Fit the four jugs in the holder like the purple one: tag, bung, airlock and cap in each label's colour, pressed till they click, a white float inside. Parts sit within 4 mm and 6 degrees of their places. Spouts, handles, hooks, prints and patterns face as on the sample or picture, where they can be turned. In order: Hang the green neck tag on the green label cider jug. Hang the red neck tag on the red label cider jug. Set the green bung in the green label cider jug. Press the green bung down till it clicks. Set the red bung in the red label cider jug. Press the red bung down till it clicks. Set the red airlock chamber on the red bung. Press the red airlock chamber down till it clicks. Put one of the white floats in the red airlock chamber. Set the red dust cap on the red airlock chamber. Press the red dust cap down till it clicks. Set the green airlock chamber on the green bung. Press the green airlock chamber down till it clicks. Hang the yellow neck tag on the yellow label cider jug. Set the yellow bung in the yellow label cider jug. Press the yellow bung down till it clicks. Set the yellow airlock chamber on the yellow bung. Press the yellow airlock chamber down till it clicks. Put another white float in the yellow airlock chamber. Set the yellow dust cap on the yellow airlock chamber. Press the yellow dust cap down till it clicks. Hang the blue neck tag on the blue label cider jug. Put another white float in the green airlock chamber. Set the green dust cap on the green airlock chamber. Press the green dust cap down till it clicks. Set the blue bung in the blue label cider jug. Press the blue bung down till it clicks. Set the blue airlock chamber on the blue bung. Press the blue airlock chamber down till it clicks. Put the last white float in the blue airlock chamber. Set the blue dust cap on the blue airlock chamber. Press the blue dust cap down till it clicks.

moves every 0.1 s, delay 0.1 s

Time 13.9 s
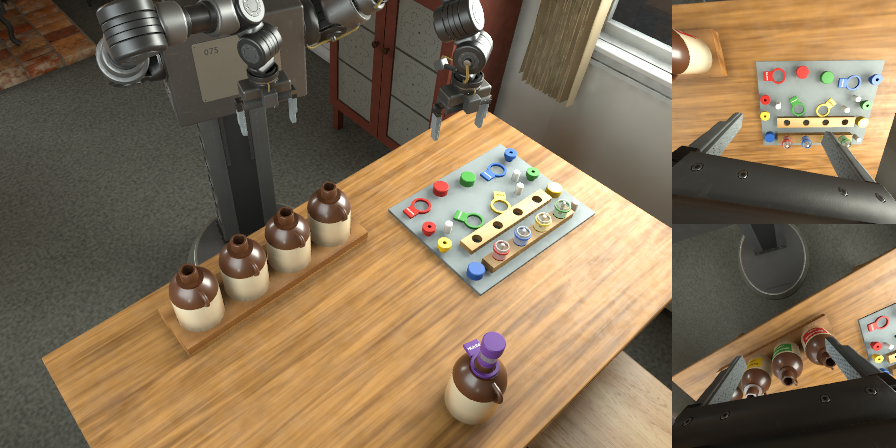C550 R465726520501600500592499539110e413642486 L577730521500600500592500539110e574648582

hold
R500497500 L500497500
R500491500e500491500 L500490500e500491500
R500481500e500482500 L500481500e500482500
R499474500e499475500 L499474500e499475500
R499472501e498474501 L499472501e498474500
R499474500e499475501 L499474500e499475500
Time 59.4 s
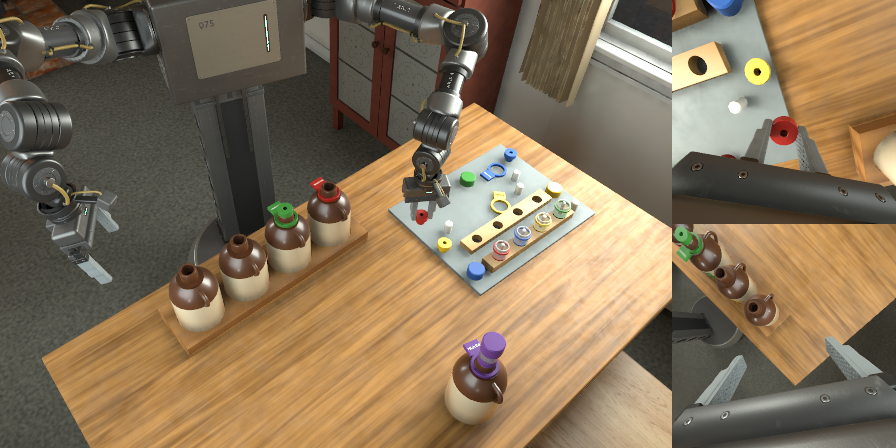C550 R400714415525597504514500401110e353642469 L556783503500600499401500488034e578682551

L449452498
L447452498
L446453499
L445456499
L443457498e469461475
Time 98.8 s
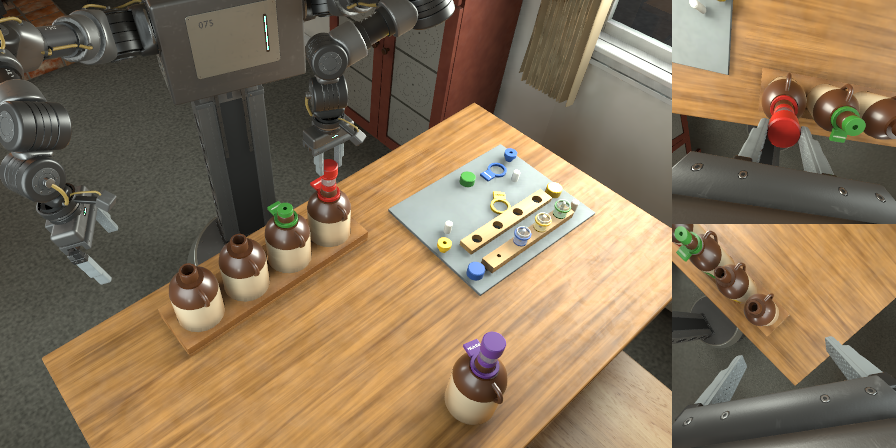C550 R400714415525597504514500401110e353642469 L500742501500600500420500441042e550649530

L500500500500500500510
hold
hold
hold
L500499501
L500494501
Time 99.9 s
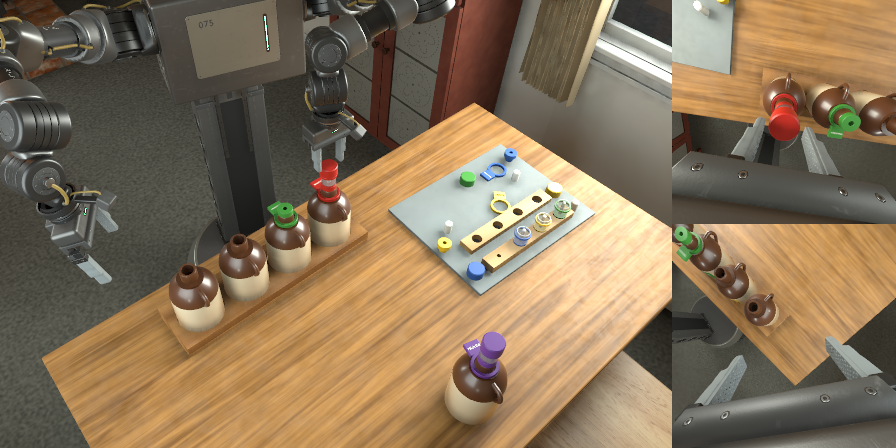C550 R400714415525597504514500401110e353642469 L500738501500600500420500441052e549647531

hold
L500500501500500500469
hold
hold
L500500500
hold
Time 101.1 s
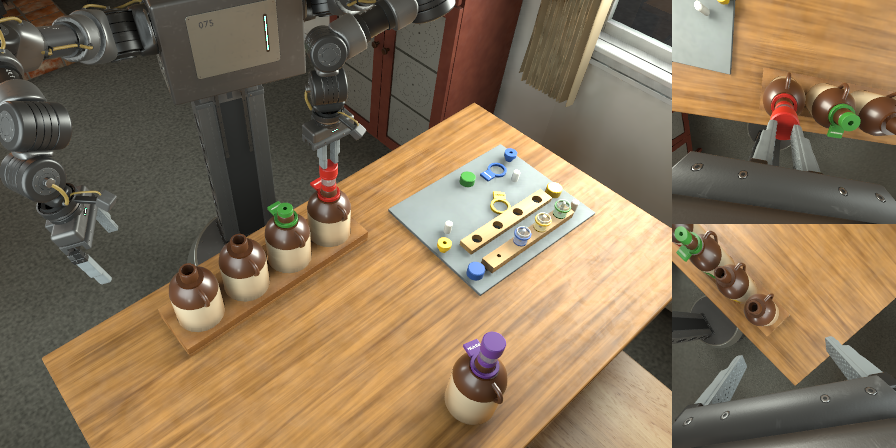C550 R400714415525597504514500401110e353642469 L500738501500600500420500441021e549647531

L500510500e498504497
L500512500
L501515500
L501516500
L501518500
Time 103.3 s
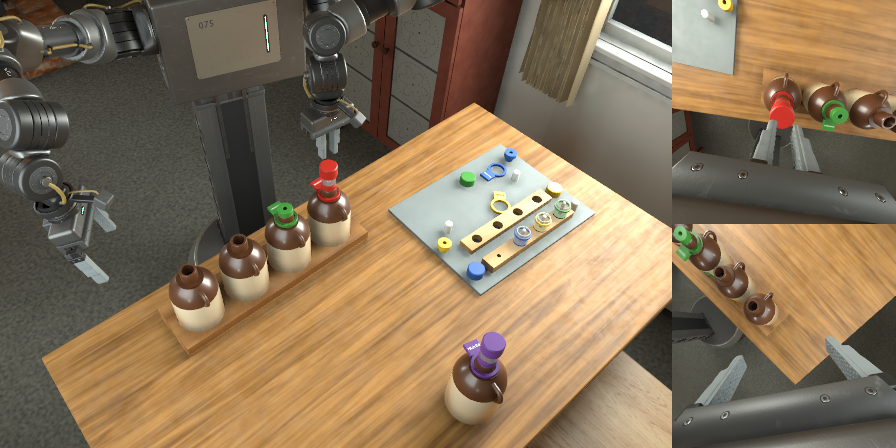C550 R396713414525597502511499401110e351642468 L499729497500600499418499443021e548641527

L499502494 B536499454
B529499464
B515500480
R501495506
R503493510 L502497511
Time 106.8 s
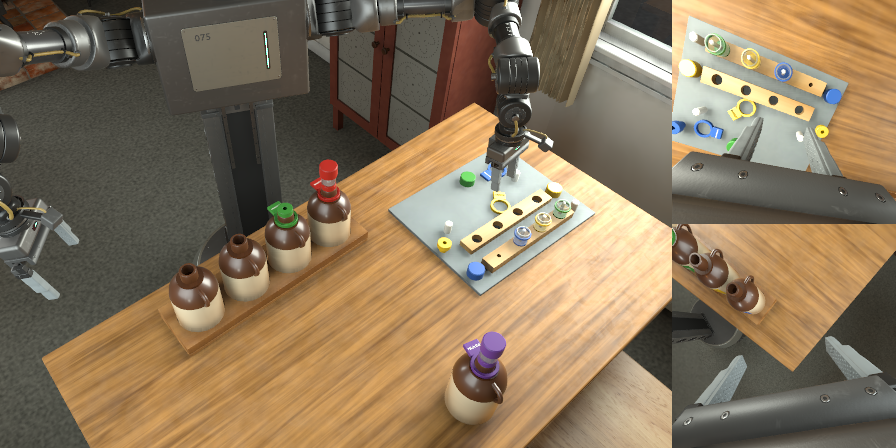C550 R381714407526597500501500400110e342642467 L614760506510599490430500429057e598673570

L568525513498495497500e502521500
L568526513498495497500e501519492
L565527512498496497500e500518483
L562528511498496497500
L553527509498497498500
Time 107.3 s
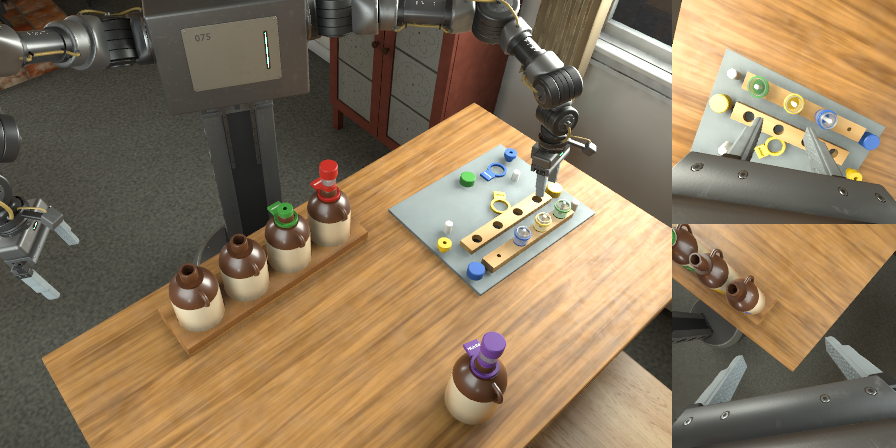C550 R382714407526597500501500400110e342642467 L645773514514598489436500423057e598683565

L544525506498497498500
L528520502
L515515500
L505508498
hold
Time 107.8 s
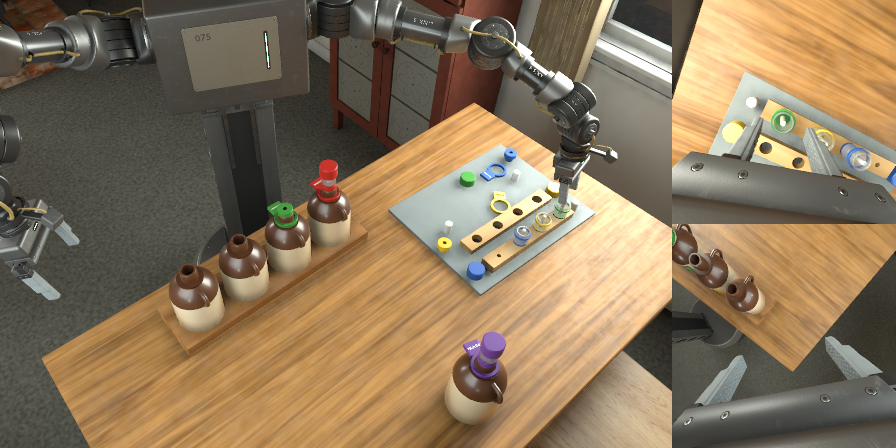C550 R382714407526597500501500400110e342642467 L659782517516598488438500422057e595692554

L500500498
hold
hold
hold
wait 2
L499503500499499499500
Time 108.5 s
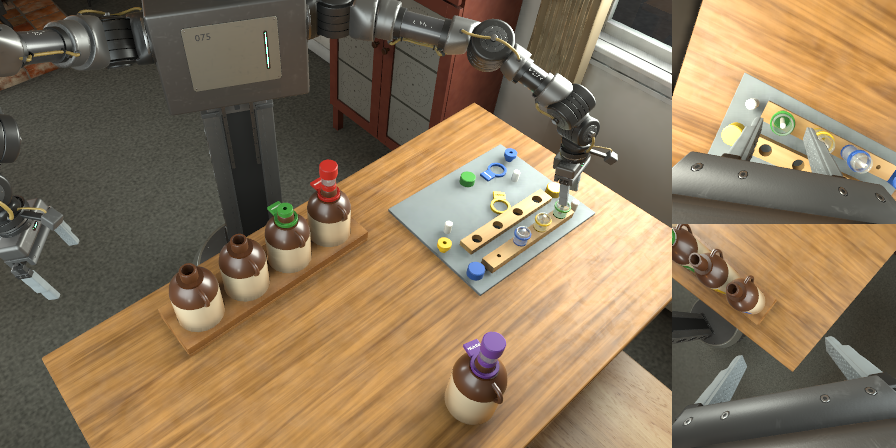C550 R382714407526597500501500400110e342642467 L659782516516598488438500422057e595692553

L499507501
L499515502
L500521501
L500524500
L500521499
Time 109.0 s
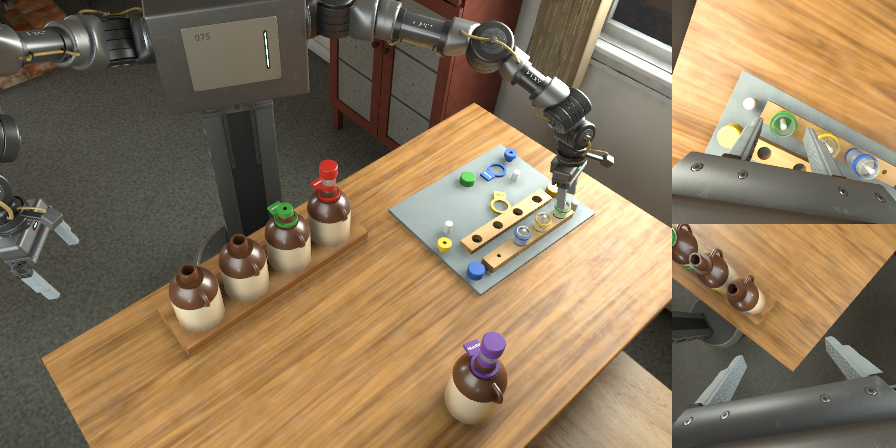C550 R381714407526597500501500400110e342642467 L658788516517598487438500421057e594697553

L500515500
L500509501
L500504501
hold
hold
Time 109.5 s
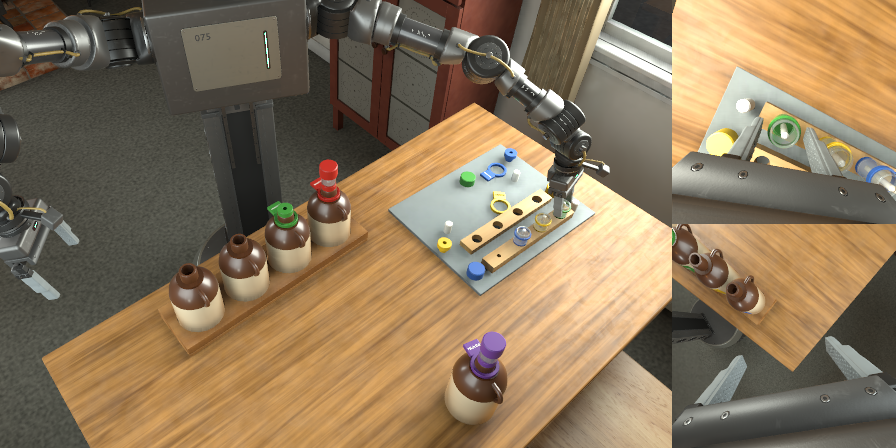C550 R381714407526597500501500400110e342642467 L658794516517598487438500421057e593701551

hold
L500500500500500500479
hold
hold
hold
hold
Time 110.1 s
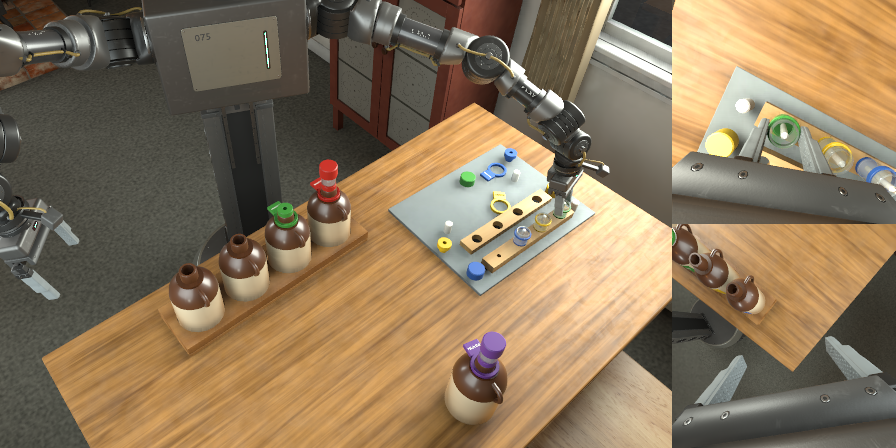C550 R381714407526597500501500400110e342642467 L658794516517598487438500421041e593701551

hold
L500495500500500500494
L500487500
L496478499
L489472496
L476468491
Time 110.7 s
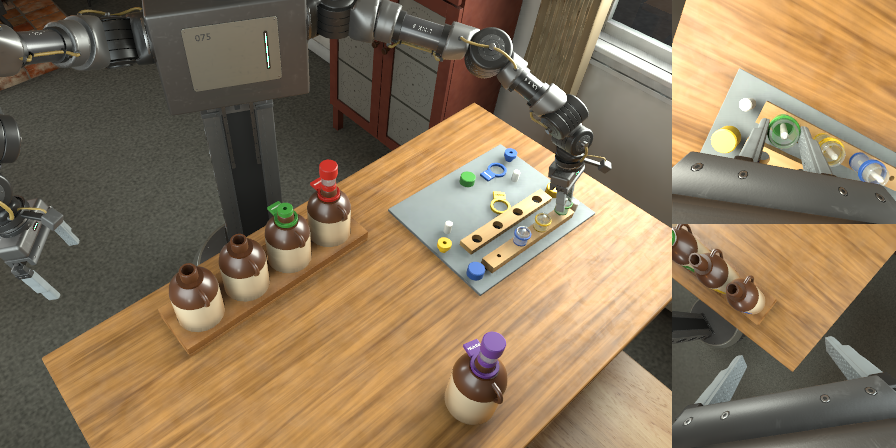C550 R382714407526597500501500400110e343642467 L657787516517598487438500421041e595694555

L459467484
L446469479
L438471477
Re500500500 L435473477e502484512
L435476478e500486503
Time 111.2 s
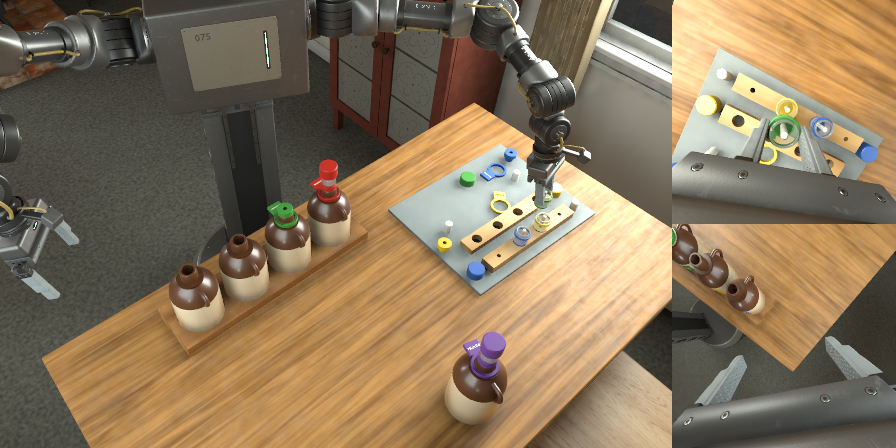C550 R381714407526597500501500400110e343642467 L633773506518598487438500421041e598683568

L434477479
L432478480
L432479480
L432480481
L431481482e493480470
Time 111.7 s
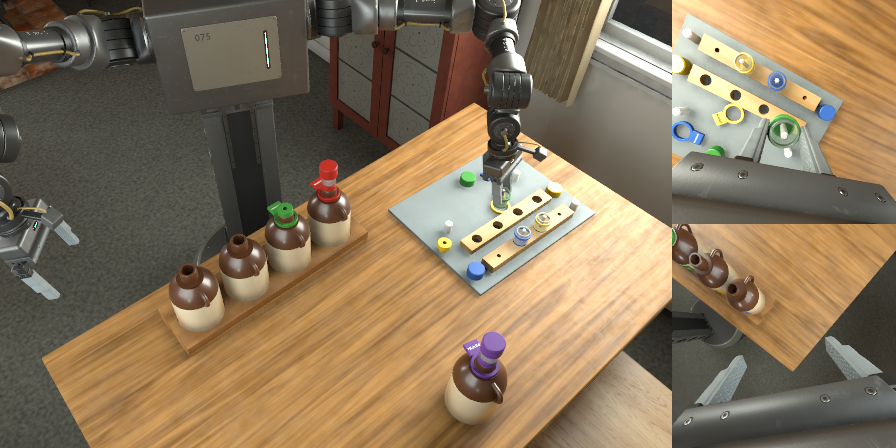C550 R381714407526597500501500400110e342642467 L601762497518597486438500421041e597679563

L430481483e490475464
L429481485e486469459
L429482485e481467454
L429483487e475465450
L429483487e470469448
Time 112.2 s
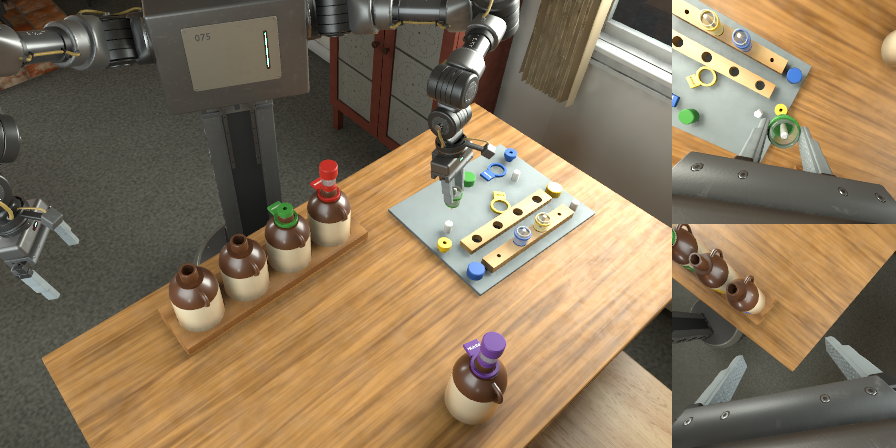C550 R382714407526597500501500400110e342642467 L568753489518597486438500421041e590664544

L429484489e464467448
L429485489e457466448
L429485491e453469449
L428485492e450476452
L428486492e445476455
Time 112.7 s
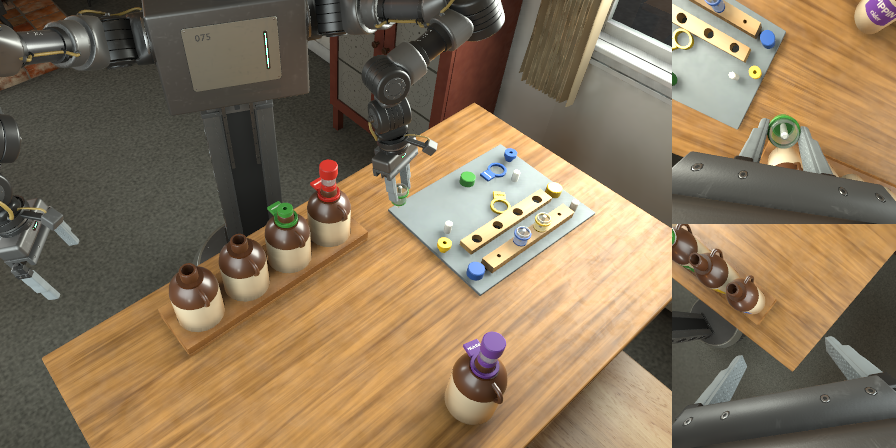C550 R381714407526597500501500400110e342642467 L535745484517598487438500421041e570650519

L428487493e437471460
L429487494e434472466
L428488495e434479470
L429489495e436487474
L430491496e437491478
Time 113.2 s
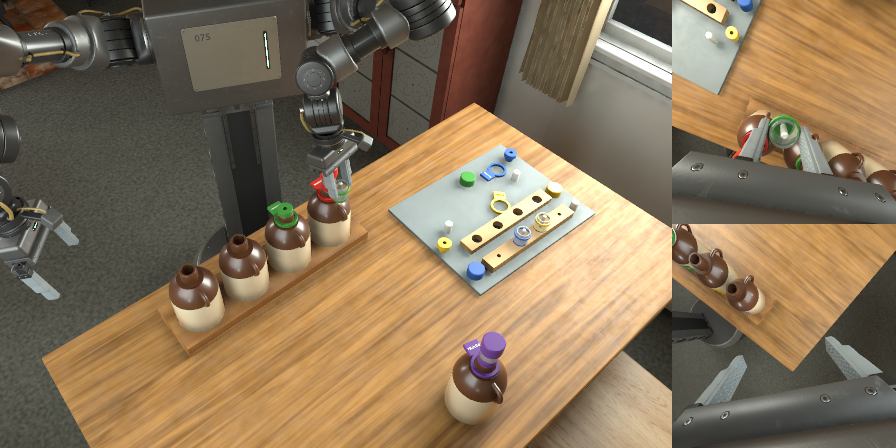C550 R381714407526597500501500400110e343642467 L501739481517598487438500421041e539639503

L435495497e441495482
L444499498
L457502499
L473505500
L487506500
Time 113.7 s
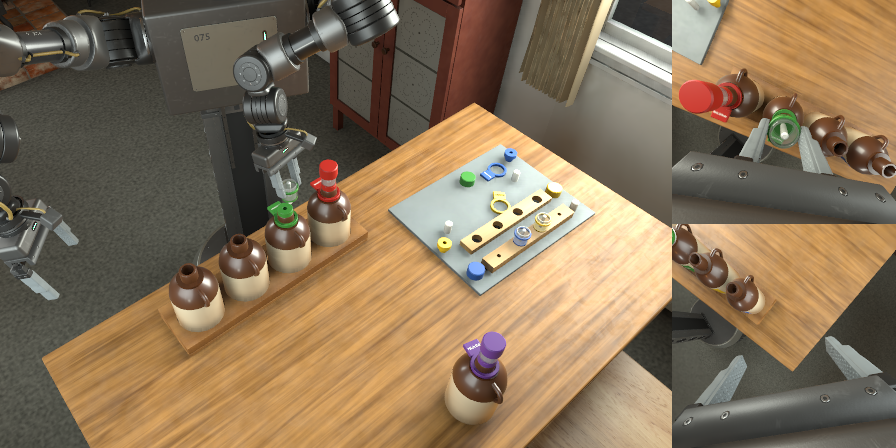C550 R381714407526597500501500400110e342642467 L476739480517598487438500421041e516639496

hold
hold
hold
hold
hold
L500501500
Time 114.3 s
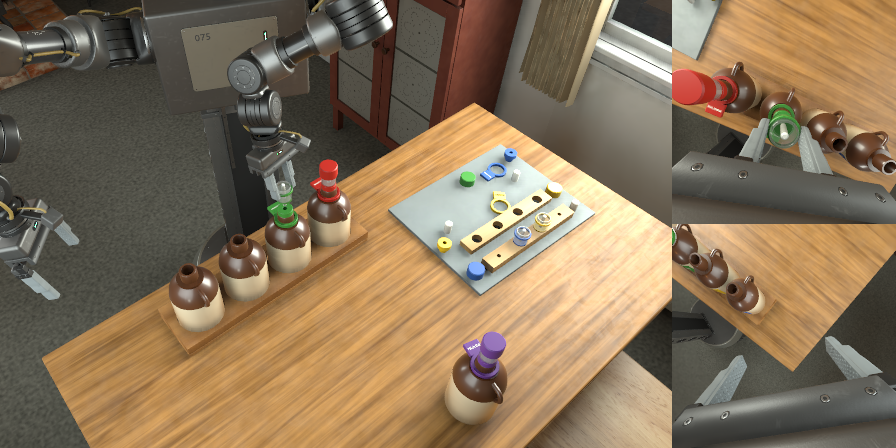C550 R381714407526597500501500400110e342642467 L475740480517598487438500421041e515640495

L500503500
L500505500
L500506500
L500506501
L500506501
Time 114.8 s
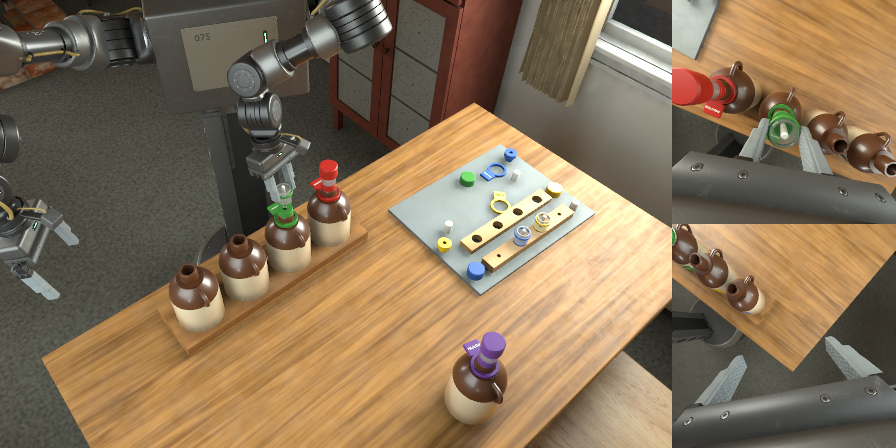C550 R381714407526597500501500400110e342642467 L475742480517598487438500421041e514641494

L500506501
L500507500500500501500
L500506500
L501506500
L501506500
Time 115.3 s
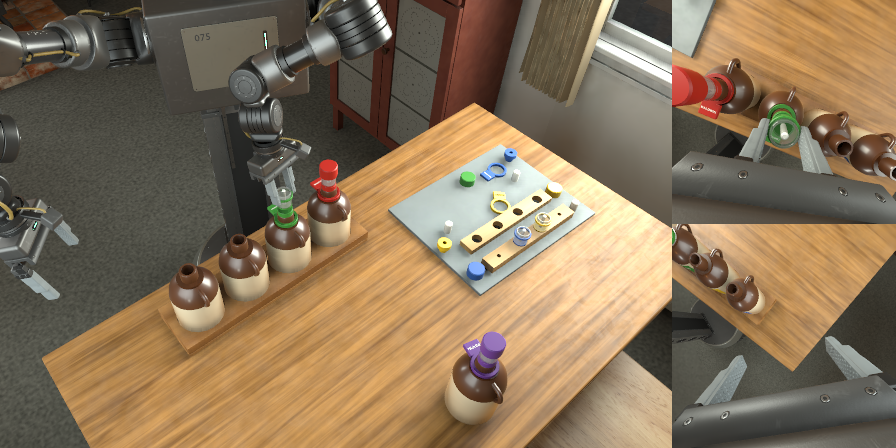C550 R381714407526597500501500400110e342642467 L475745480516598487438500421041e515644493

L500507500
L500506500
L500504500
hold
hold
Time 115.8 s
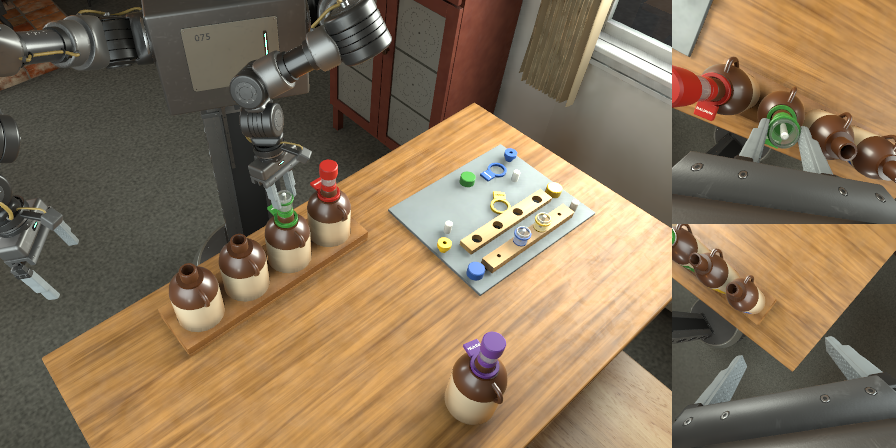C550 R381714407526597500501500400110e342642467 L475747480516598487438500421041e514646492

L500500501500500500511
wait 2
L500500500
hold
L500495500
L500486500
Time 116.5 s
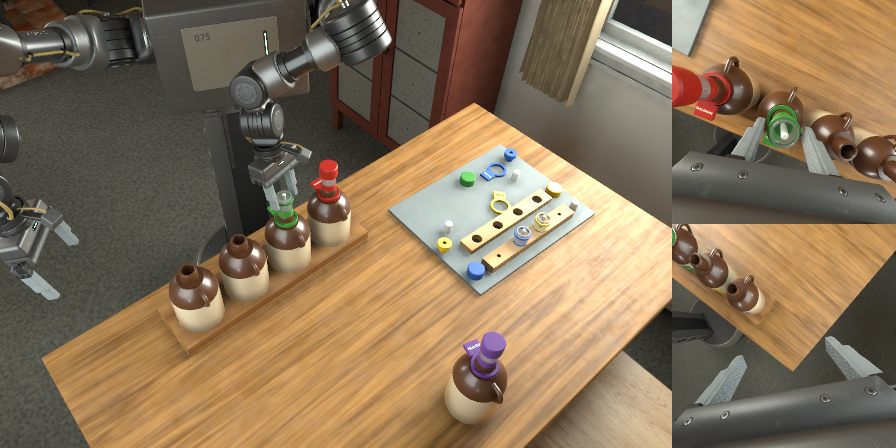C550 R381714407526597500501500400110e342642467 L475747480516598487438500421052e514645492

L502482499
L505484497
L506492497
L504496497
hold
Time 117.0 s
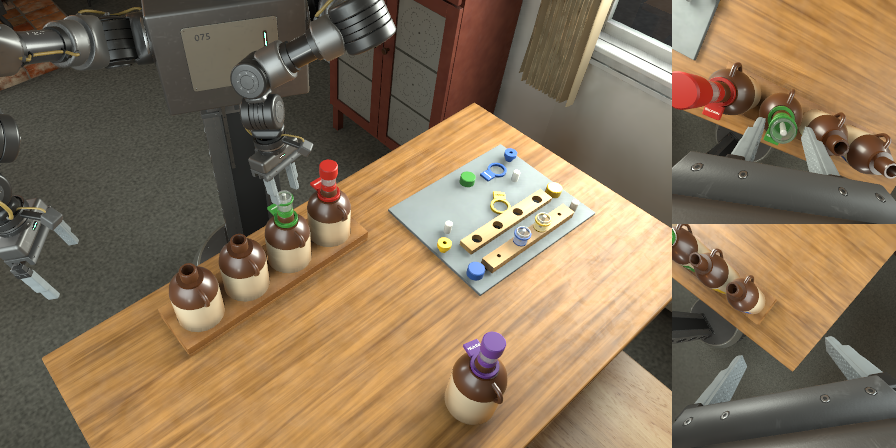C550 R381714407526597500501500400110e342642467 L476741479516598487438500421052e517641495

L500500500500500500474
hold
hold
hold
hold
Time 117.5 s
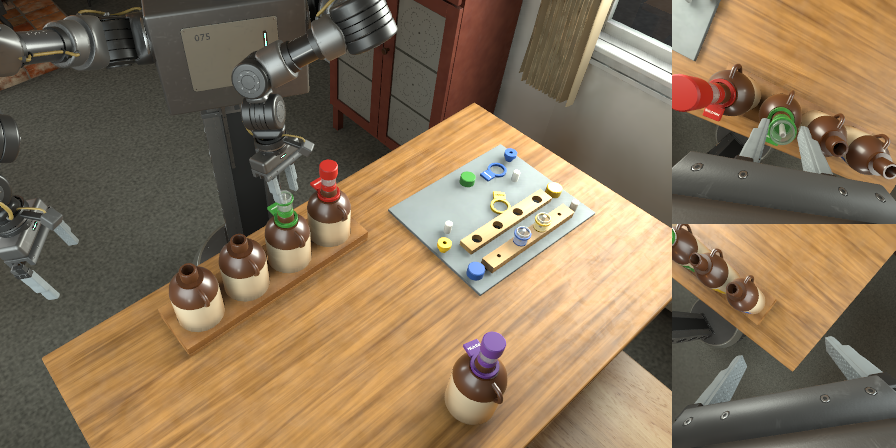C550 R381714407526597500501500400110e342642467 L477741479516598487438500421027e517641495

hold
hold
L500501500
L500504500
L501508500e496503498
L500511500
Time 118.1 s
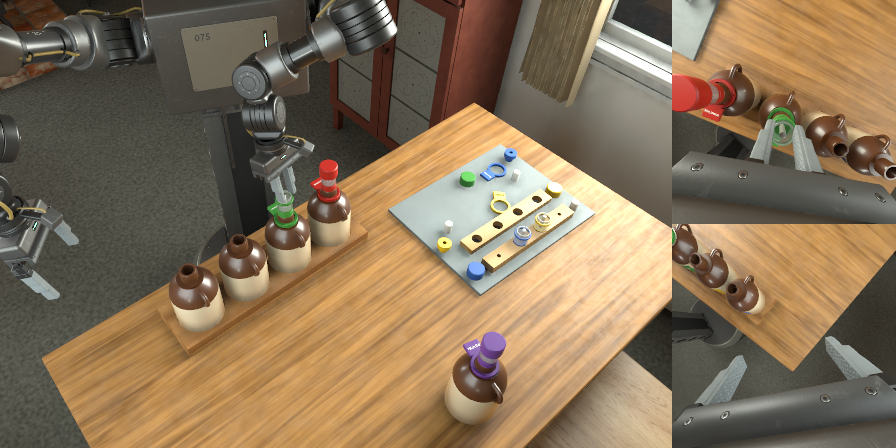C550 R381714407526597500501500400110e342642467 L477742479516598487438500421026e517642494

L500513500
L501515500
L501517499
L501518499
hold
hold
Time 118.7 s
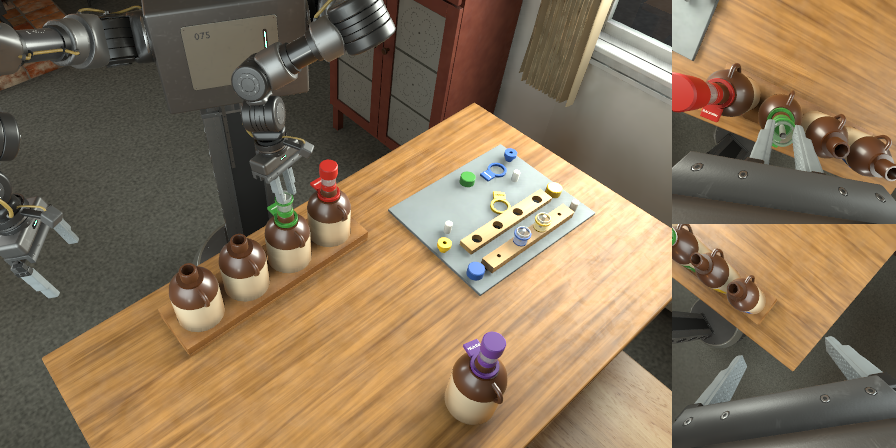C550 R381714407526597500501500400110e342642467 L476743479516598486439499421026e516642494

hold
L501508499
L501499500
L501490500
L503481501500499500500
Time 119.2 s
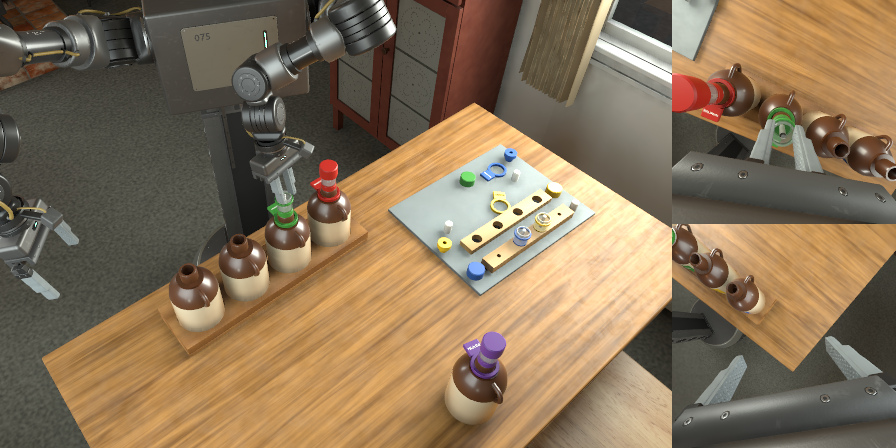C550 R381715406526597500501500400110e342642467 L477742478516598487438500421026e517641495

L515471506500492500500
L531468512500484500536
L551477517500475500500e542480523
L563491521500470500500e545482527
L570504523500466500500e549491526
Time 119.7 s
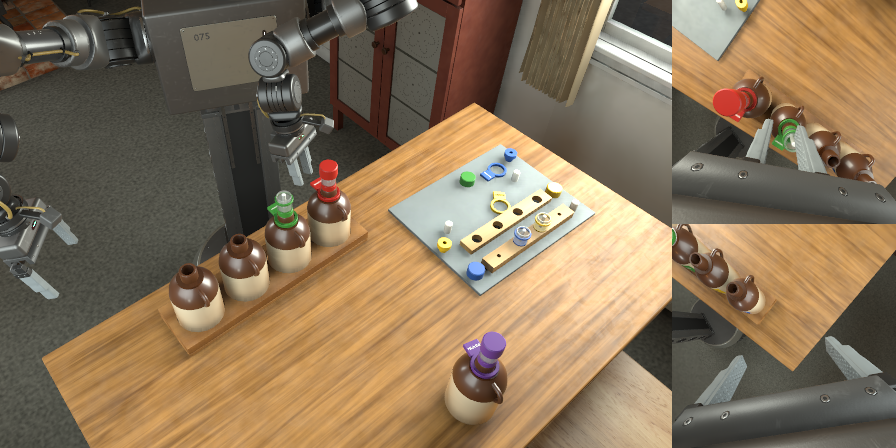C550 R381714407526597500501500400110e342642467 L493731484519598492463500407046e531632504

L569511524500465500500e552502524
L567516524501465500500
L566519524501466499500
L566521523501467499500
L566524523500467499500e553525529
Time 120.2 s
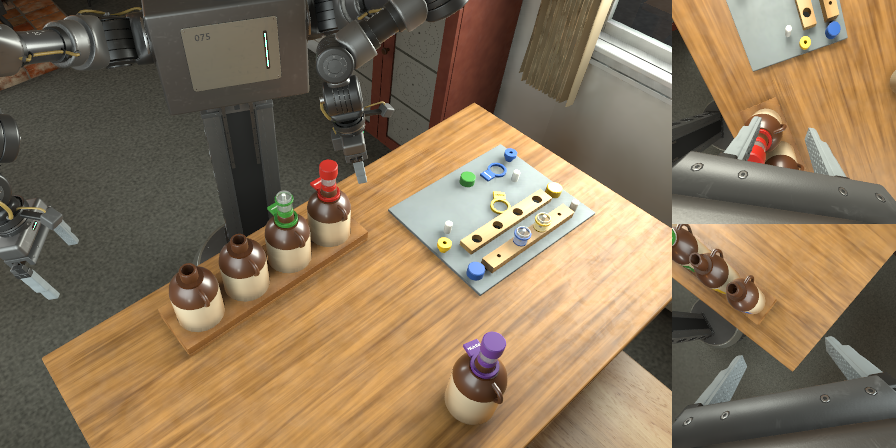C550 R381714407526597500501500400110e342642467 L525738496520598504519500402062e558638516

L564525522500467500500e551525534
L564526522500468500500e548527537
L562527522500468500500e547533540
L562529522500468499500
L561530521500468499500
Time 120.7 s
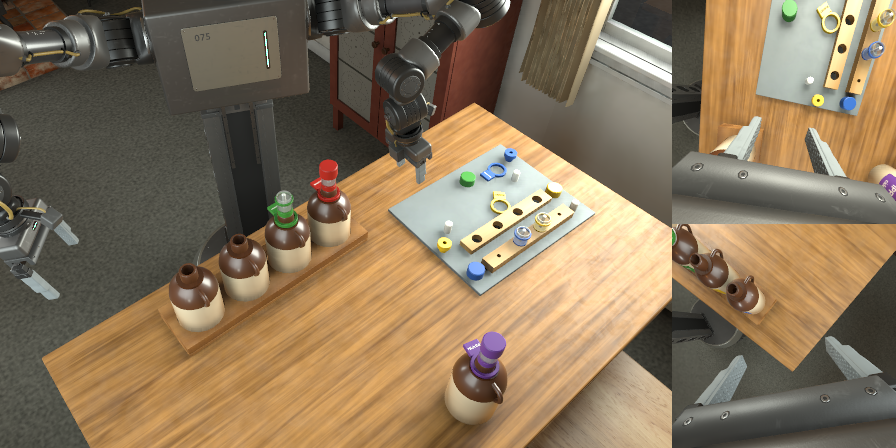C550 R381714407526597500501500400110e342642467 L556751506515598514568501426062e581652534

L561530521500469499500
L561532521500469499500
L560533520500469499500
L559534519500470500500
L558535518499470500500e514532529
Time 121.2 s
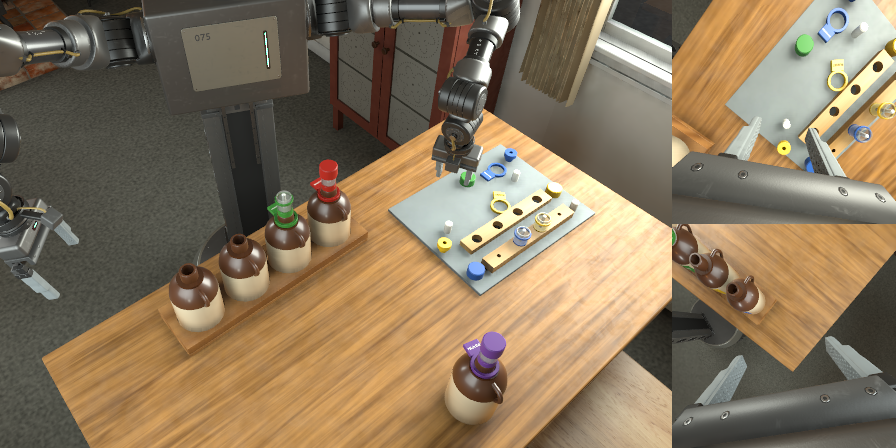C550 R381714407526597500501500400110e342642467 L585767517506598520595501470062e593667552

L557536518499471499500e510533521
L557538518500471499500e508534516
L555540516500472499500e505535507
L551541515499473499500e501534501
L543540512499478499500e500534494
